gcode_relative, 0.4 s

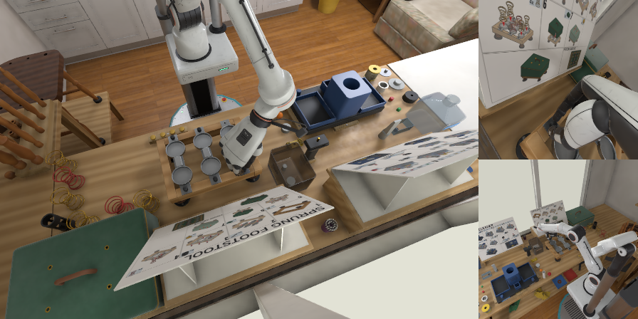R 722 19 122, -4 0 -100, 39 -92 -2, 1, tips 20 50 177, 23 82 178, 10 62 95, -15 59 84, -31 58 76. Base. Camera 1023 -87 798, -44 13 -89, 33 94 -2

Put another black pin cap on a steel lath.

G91 G1 X0.0 Y0.0 Z0.0 A0.0 B0.0 C0.0 S17.9
M100 (thumb) 0.7 -12.3 0.2
M100 (index) -1.5 13.4 -0.5
M100 (middle) 0.1 0.0 3.2
M100 (ring) 0.3 -1.4 4.9
M100 (little) -0.6 -0.4 3.0
